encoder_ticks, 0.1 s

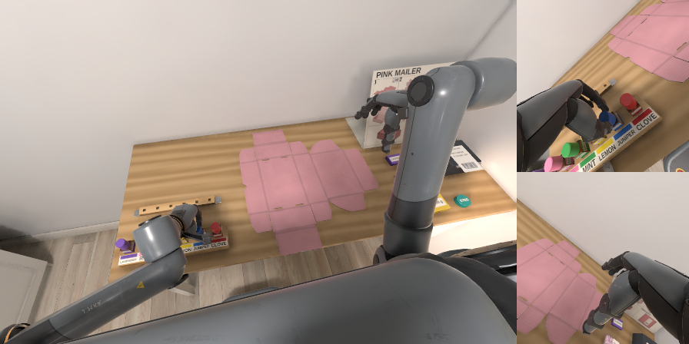R joints 6 16 23 138 25 -111 -2, 436 -381 320, 0 0 -100, 100 0 0, 96, tips 17 -13 122, 29 106 123, 6 107 125, -18 107 121. L joints 4 55 -61 133 -1 -70 69, 366 121 87, -11 1 -99, -99 13 11, 8, tips 17 -30 123, 25 -65 124, 6 -45 64, -13 -42 57. Torso joints 769. Base. Camera 119 -15 711, 54 -12 -83, -21 -98 0
2118,2227,2313,3619,2338,785,2025,96,17,-13,122,29,106,123,6,107,125,-18,107,121,2098,2672,1357,3557,2042,1248,2830,8,17,-30,123,25,-65,124,6,-45,64,-13,-42,57,769,0,0,2048

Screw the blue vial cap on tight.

2119,2227,2312,3620,2337,785,2025,96,17,-13,122,29,106,124,6,107,125,-18,107,121,2098,2673,1357,3557,2044,1249,2828,9,17,-28,123,25,-66,125,6,-44,65,-13,-42,57,769,0,0,2048
